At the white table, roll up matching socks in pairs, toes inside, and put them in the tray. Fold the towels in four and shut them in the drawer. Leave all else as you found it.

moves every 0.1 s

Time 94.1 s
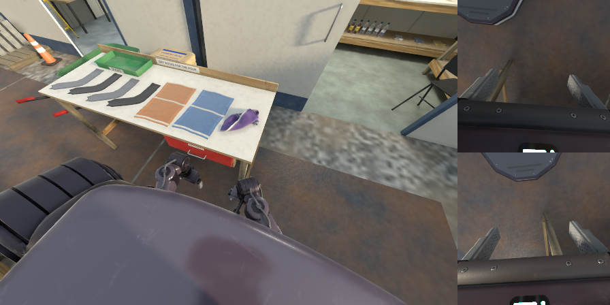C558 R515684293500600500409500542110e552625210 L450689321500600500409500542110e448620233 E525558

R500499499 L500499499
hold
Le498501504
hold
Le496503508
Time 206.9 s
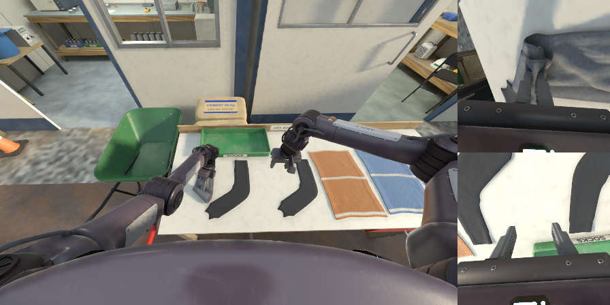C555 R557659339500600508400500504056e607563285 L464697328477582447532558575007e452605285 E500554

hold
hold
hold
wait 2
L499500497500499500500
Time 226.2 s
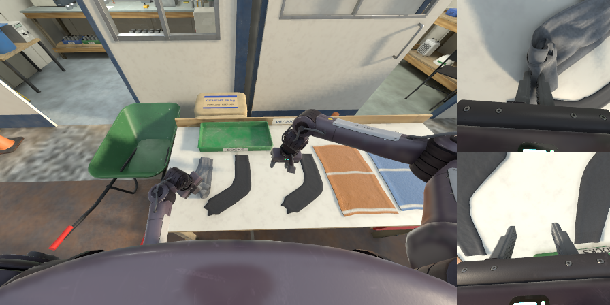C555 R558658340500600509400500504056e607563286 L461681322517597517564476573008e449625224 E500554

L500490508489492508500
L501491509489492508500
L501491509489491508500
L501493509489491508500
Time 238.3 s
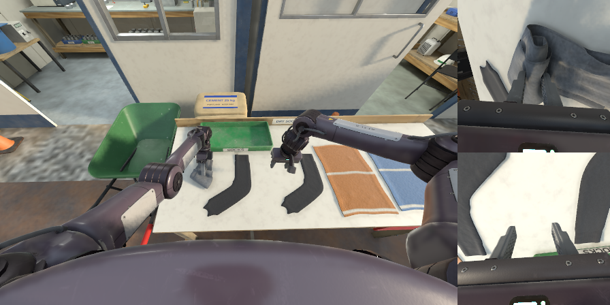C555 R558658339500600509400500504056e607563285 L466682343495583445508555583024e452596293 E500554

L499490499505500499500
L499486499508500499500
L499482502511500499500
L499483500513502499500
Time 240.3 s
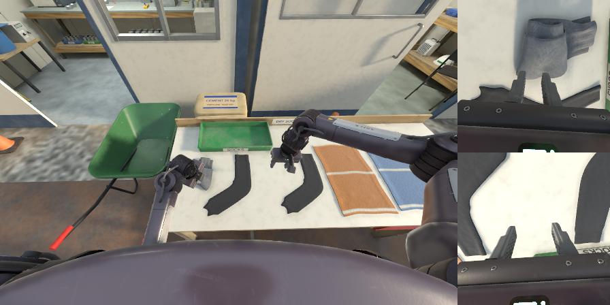C555 R558658340500600509400500504056e607563286 L464670330511597524540474588024e445626229 E500554

hold
hold
hold
hold
R499501499 L499499499
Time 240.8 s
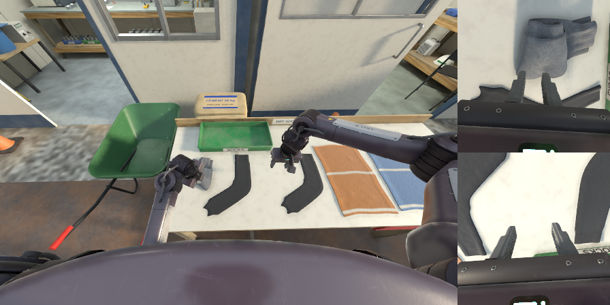C555 R558658340500600509400500504056e607563286 L464670330511597524540474588024e445626229 E500554

R499504499e498506502 Le505505501
R499509499e499511501 L499499499e507510502
R499512499e499514501 Le508514503
R500514499e499516501 Le509516504
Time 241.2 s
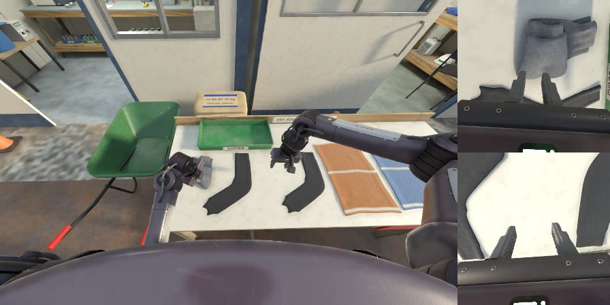C555 R558658340500600509400500504056e607562286 L464665330511597524540474588024e447625229 E500554

R500516499e499518501 Le510517505
R499516499e499518501 Le510517505
R499516499e498517502 Le509516505
R499513499e498515502 L499500499e507514505
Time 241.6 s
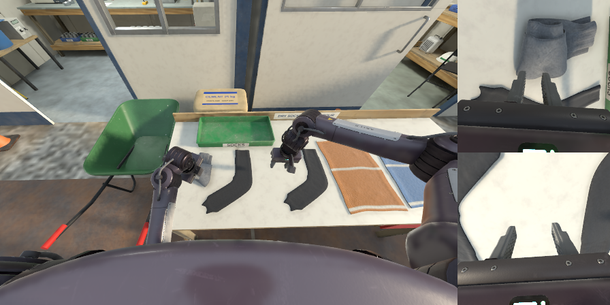C555 R558658340500600508400500504056e607562286 L464657330511597524540474588024e451624230 E500554

R499510499e499512501 Le506511505
R499506499e499508501 L499500499
hold
hold
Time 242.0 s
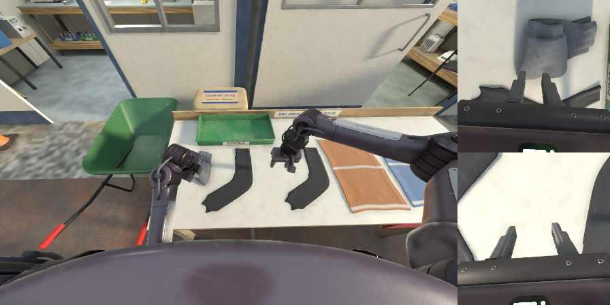C555 R558658340500600509400500504056e607563286 L464654330511597524540474588024e453625231 E500554

hold
hold
L499503499500501500533
L498506500
L497509500500501500500
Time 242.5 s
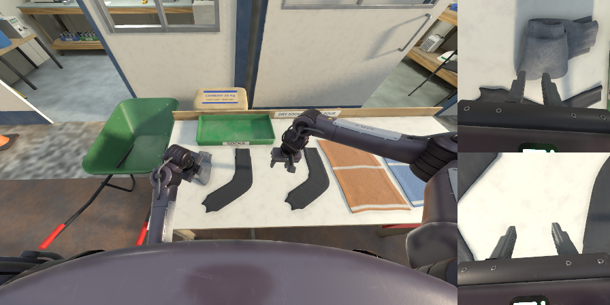C555 R558658340500600509400500504056e607563286 L464656330511597523541474588031e452625231 E500554

L497511500500502500500
L497513500499502500500
L496513500499502500500
L497513501
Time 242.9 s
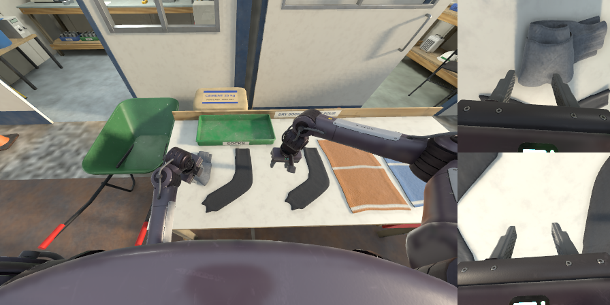C555 R558658340500600509400500504056e607563286 L463661331511597522543475587057e452625231 E500554

L497513501500501500500
L498513500500501500500
L499512500500501500500
L500513500
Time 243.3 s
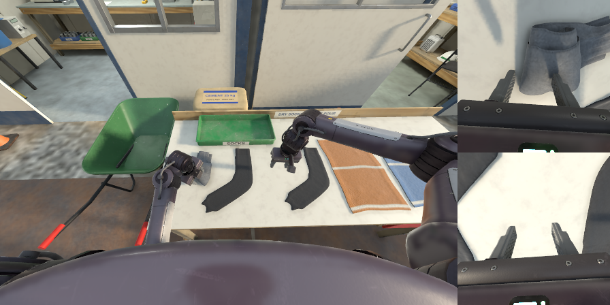C555 R558658340500600509400500504056e607563286 L462667331511597521545476586057e449626231 E500554

L500512501
L500510501
L500507500
hold
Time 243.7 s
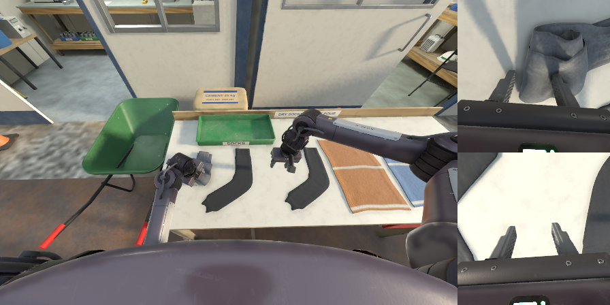C555 R558658340500600509400500504056e607563286 L463672332511597522545476586057e446626232 E500554

hold
hold
L500500500501500499487
L500500501502500499500
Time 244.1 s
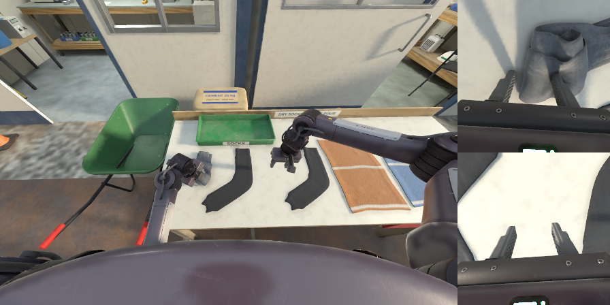C555 R558658340500600509400500504056e607563286 L463672332512597523545474586057e446626232 E500554

L501501502503500498500
L501501502503500498500
hold
hold
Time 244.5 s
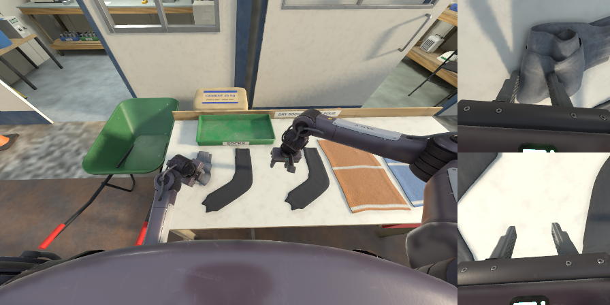C555 R558658340500600508400500504056e607563286 L463672333514596525544471585044e446626231 E500554

L499500499501500500500
hold
hold
hold
hold
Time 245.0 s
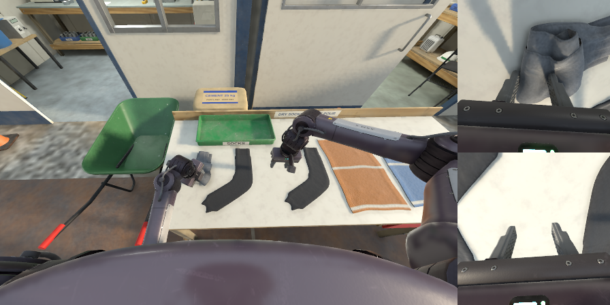C555 R558658340500600509400500504056e607563286 L463672333513596526544471585044e446626230 E500554

L499500500502500498490
L500500501504500497490
L500500501506500497490
R499500499 L500501502506501497500
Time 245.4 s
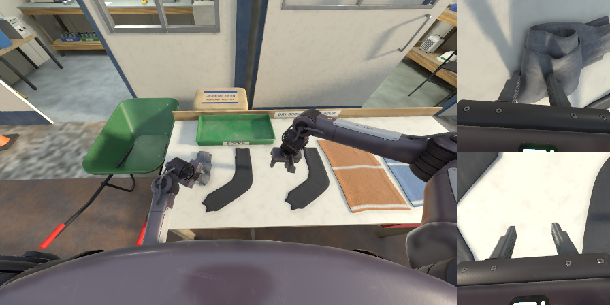C555 R558658340500600509400500504056e607563286 L463672334517593532543464583034e446626228 E500554

L500501502504501498490
hold
hold
hold
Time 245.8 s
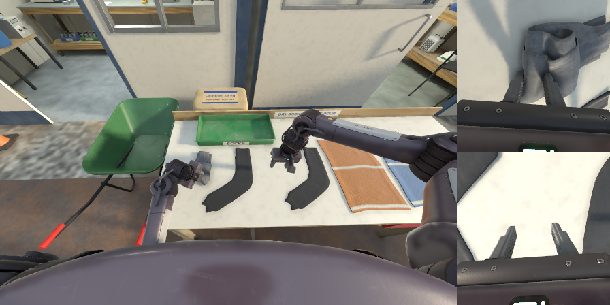C555 R558658340500600508400500504056e607563286 L463672334518592534543462582030e446625227 E500554

L499500499500500500500
L499500499
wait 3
L500500500503500498490
L501500500507500496490
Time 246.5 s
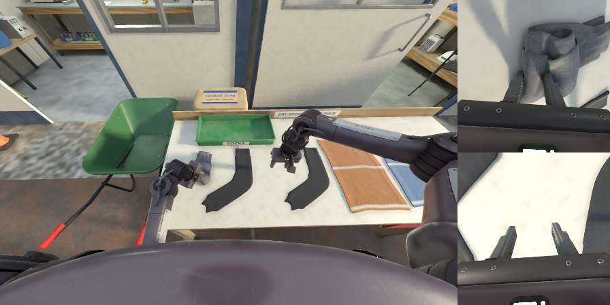C555 R558658340500600509400500504056e607563286 L463672334519592535543460581030e446625226 E500554

L501500501508500496490
L501501501507500496500e500498490
L500500501505499498500
hold
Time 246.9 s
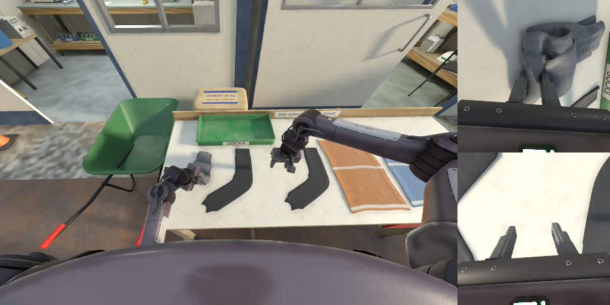C555 R558658340500600509400500504056e607563286 L464672335523587544540450577020e445625221 E500554

L500500499500500500500
hold
hold
L499500499
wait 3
L499500499500500500490
L499500499500500500490
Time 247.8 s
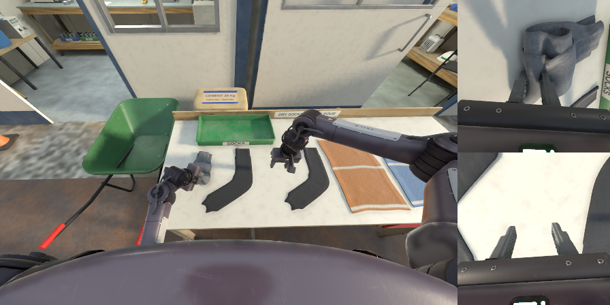C555 R558658340500600509400500504056e607563286 L464672334523587544540450577021e445625221 E500554

L499500499500500500490
hold
L500500499500500500494
L500500499500500500494
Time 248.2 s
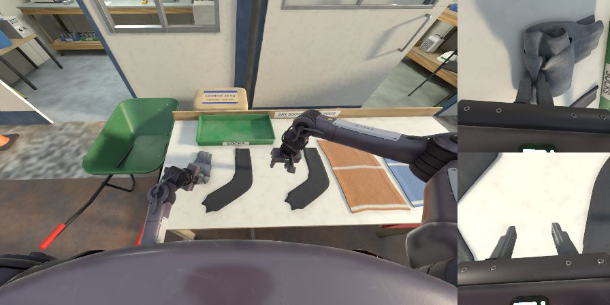C555 R558658340500600509400500504056e607563286 L464672335523587544540450577007e445625221 E500554

hold
hold
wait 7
L499498500497500501500
L499495501495500502500
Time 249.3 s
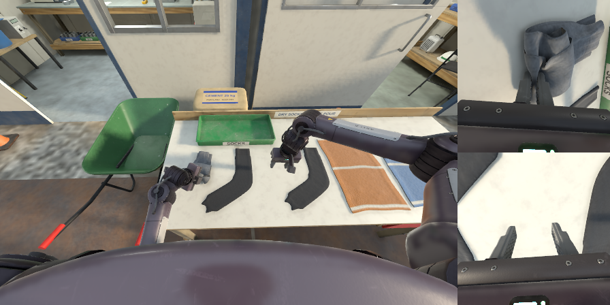C555 R558658340500600509400500504056e607563286 L464672335522587543540452578007e445625222 E500554

L500492502492500504500
L500488502489500505500
L500486504488499506500
L499486506488498506500
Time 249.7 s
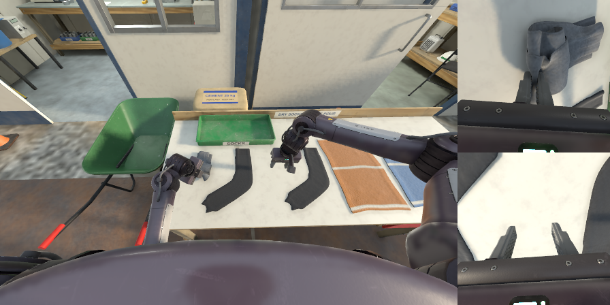C555 R558658340500600508400500504056e607563286 L464667336515594529543467584007e448626231 E500554

L498487507489497505500
L498488508490496504500
L498488509491495504500
L498488509491494504500
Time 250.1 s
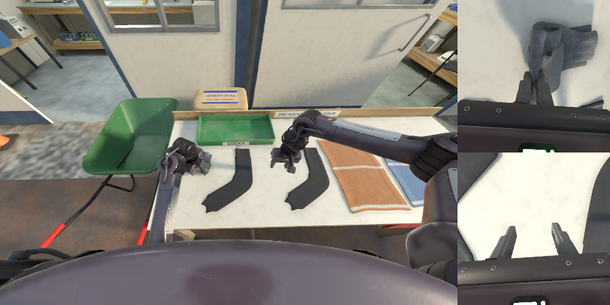C555 R558658340500600509400500504056e607563286 L464662340507599515539483590007e450625244 E500554

L498490510490494504500
L500492511490494504500
L502495512490493503500
L503497512490492502500
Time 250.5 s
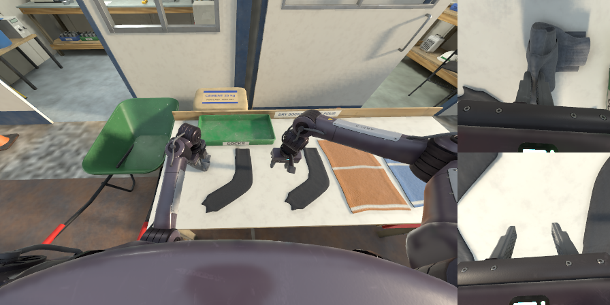C555 R558658340500600509400500504056e607563286 L464659345501600500531500595007e451622257 E500554

L503497512491492502500
L503497512491492503500
L502498512491492503500
L502499512491492502500
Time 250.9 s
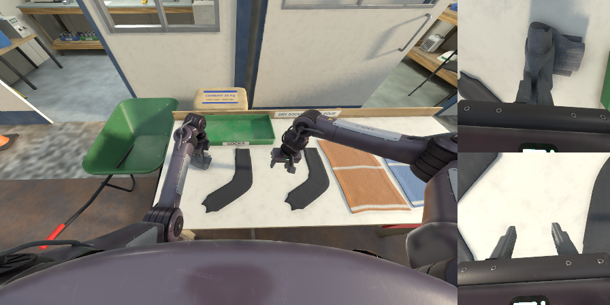C555 R558658340500600509400500504056e607563285 L466658351498599485519515597007e452616270 E500554

L501500513492492501500
L499502513493493501500
L498504513493493501500
L498505512494493500500
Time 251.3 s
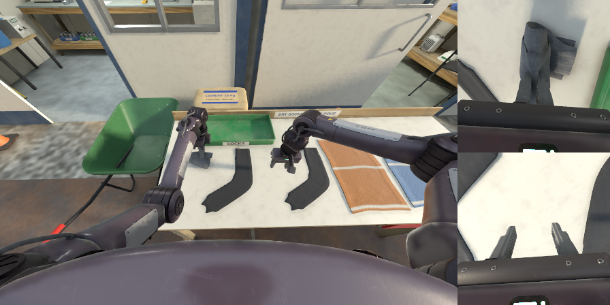C555 R558658340500600509400500504056e607563285 L466659357498596473507527596007e452608282 E500554

L498505512495493500500
L498506512495494500500
L497508511496495500500
L497509509496495500500
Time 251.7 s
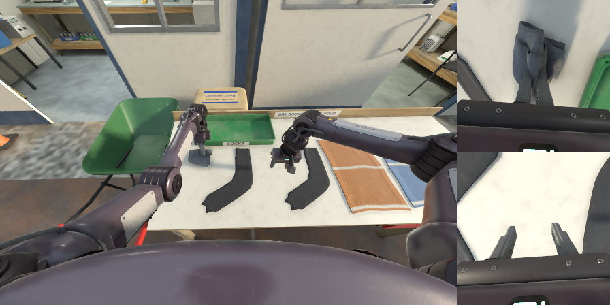C555 R558658339500600509400500504056e607563285 L465663363501594465499535594007e451597293 E500554

L498507506497496500500
L498503502499498500500
hold
hold
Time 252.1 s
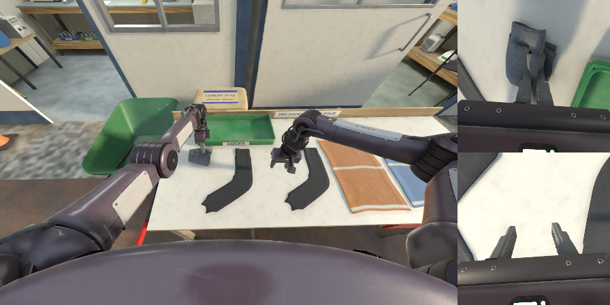C555 R558658339500600508400500504056e607563285 L465665366502593463495537593007e451583301 E500554

hold
hold
hold
hold
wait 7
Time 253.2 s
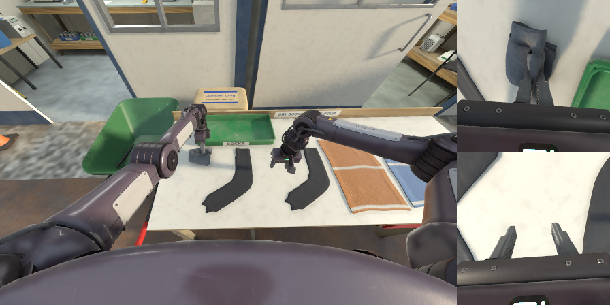C555 R558658339500600509400500504056e607563285 L465665366502593463495537593007e451584301 E500554

hold
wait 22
L498499494500499500500e502502499
Le502509495
L499500493
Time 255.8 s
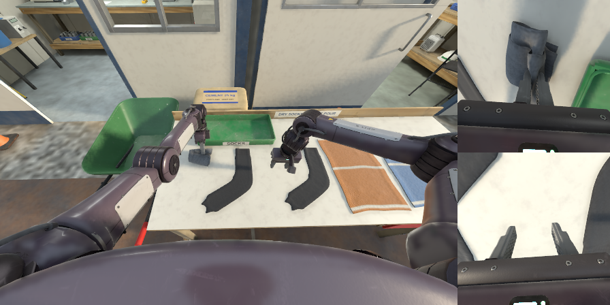C555 R558658339500600508400500504056e607563285 L465665365502593463495537593007e451586299 E500554

L498499493501500500500
L498499494
hold
L499498497
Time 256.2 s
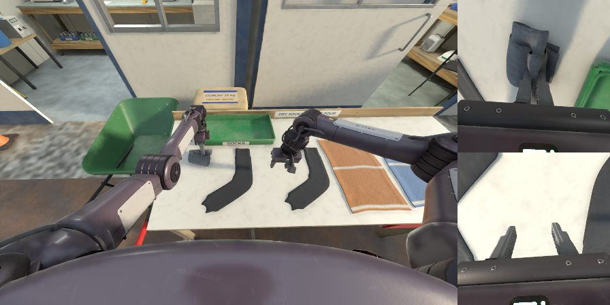C555 R558658339500600509400500504056e607563285 L465666365502593464495536593007e452591297 E500554

hold
hold
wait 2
L499498496500499500517
hold
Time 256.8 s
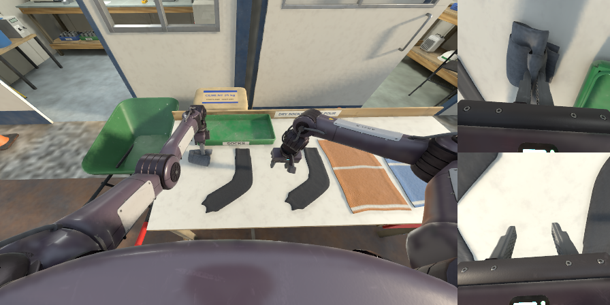C555 R558658339500600509400500504056e607563285 L465665365503593464494536593007e452591297 E500554

hold
hold
hold
hold
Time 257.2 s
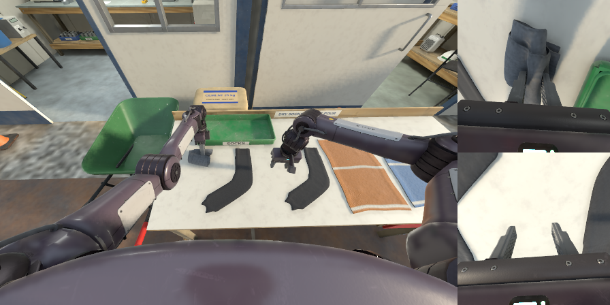C555 R558658339500600508400500504056e607563285 L465665364503593464494536593024e452591296 E500554

hold
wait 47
L498498497
L498495498503500500500
L498490498505500500500
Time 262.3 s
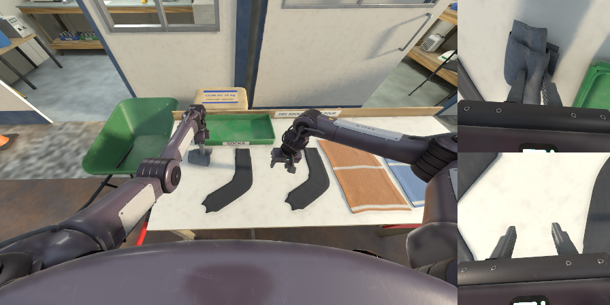C555 R558658339500600508400500504056e607563285 L465664364503594466494534594024e451593295 E500554

L499486498508501501500
L499481499511501501500
L500482496513503500500
L501484494514504500500
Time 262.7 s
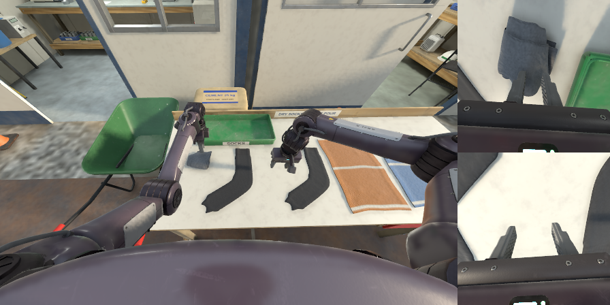C555 R558658339500600508400500504056e607563285 L465657364501599483497517599024e451605285 E500554

L502487491514506500500
L501490489515507500500
L499494487515507500500
L497497485514508499500
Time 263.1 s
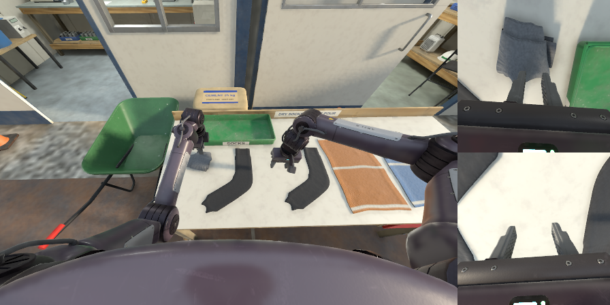C555 R558658340500600508400500504056e607563285 L465653359500600506507494600024e449616270 E500554

L495500484514508498500
L494501484514507498500
L495501487511506499500
L497500491507504499500
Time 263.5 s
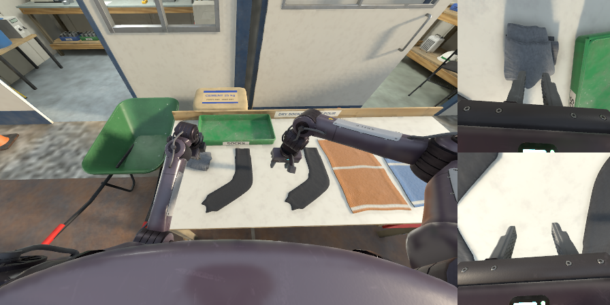C555 R558658340500600509400500504056e607563286 L464654354504597524517476596024e446623255 E500554

L498500495503502499500
L499500498501501500500
hold
hold
hold
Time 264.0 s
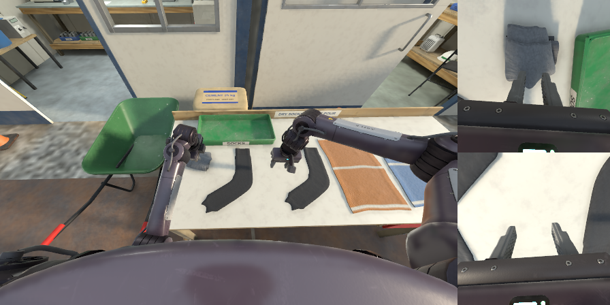C555 R558658340500600508400500504056e607563286 L464654353505597526518474595024e446624252 E500554

hold
L499499499500500500540
L499499499500500500540
L499500499500500500540
L499500499500500500540
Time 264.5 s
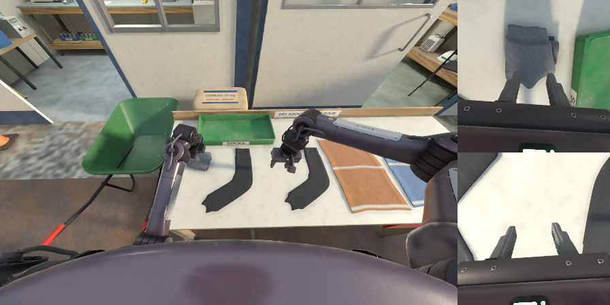C555 R558658340500600508400500504056e607563286 L463654353505597525518474595047e446624252 E500554

L499499499500500500540
L499499499500500500540
L499499499500500500540
L499500499500500500539
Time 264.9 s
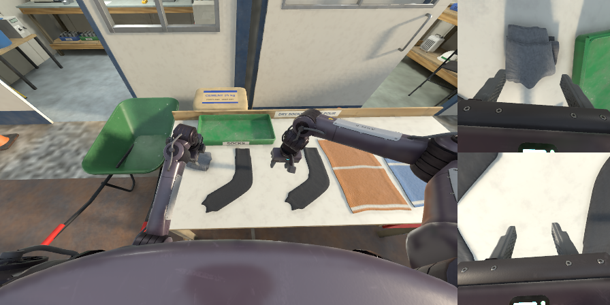C555 R558658340500600509400500504056e607563286 L463654353504597525518474595093e446624253 E500554

hold
hold
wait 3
L499501500499499500500
L498504502497498500500
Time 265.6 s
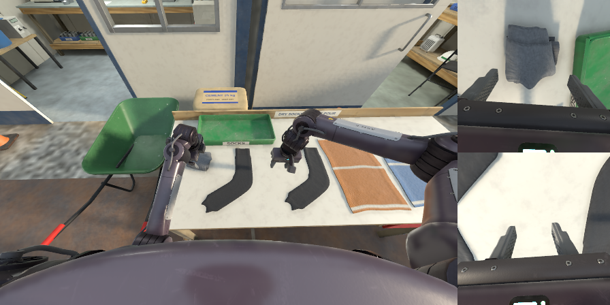C555 R558658340500600509400500504056e607563286 L463654353504597525518475595110e445623253 E500554

L497507504495498500500
L497510505493498501500
L497512505492497501500
L497512504493497501500
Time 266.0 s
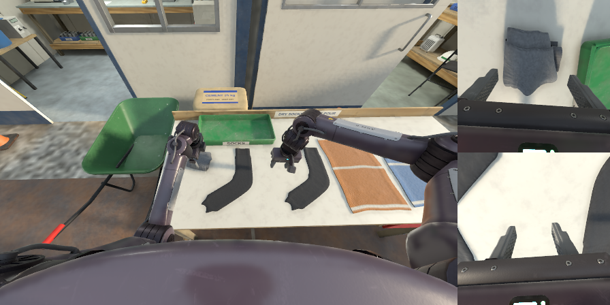C555 R558658340500600509400500504056e607563286 L462658356502599515514485598110e446621259 E500554

L498512502495498501500
L498513500497499500500
L499514500498500500500
L499514499
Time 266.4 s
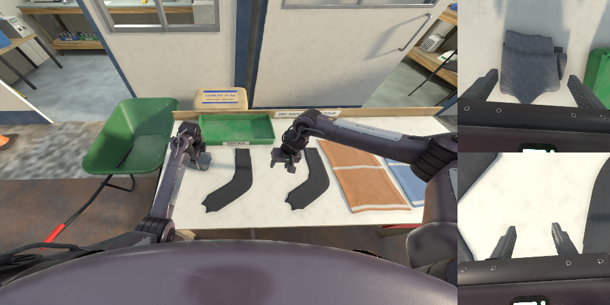C555 R558658340500600509400500504056e607563285 L462665357501600509513491599110e446620263 E500554

L499514499499500500500
L499515499499500500500
L499512499
L499508499
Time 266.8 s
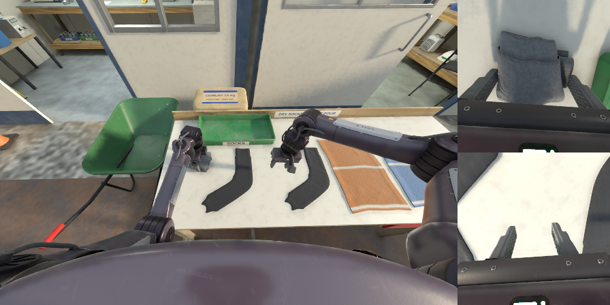C555 R558658340500600509400500504056e607563285 L462671357501600507513493599110e446620263 E500554

L499504499500500500500
hold
hold
hold
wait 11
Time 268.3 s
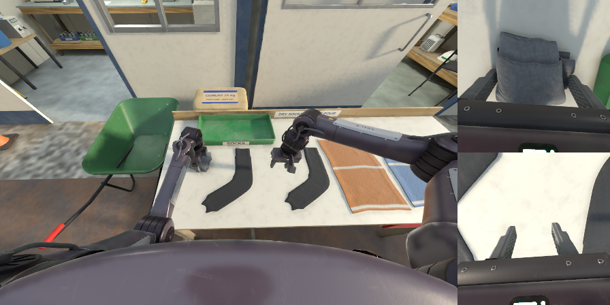C555 R558658340500600509400500504056e607563285 L462672357501600507513493599110e446620263 E500554

L500501499498500500500
L500502500497500500500
L500502500496500500500
L500502500497500500500
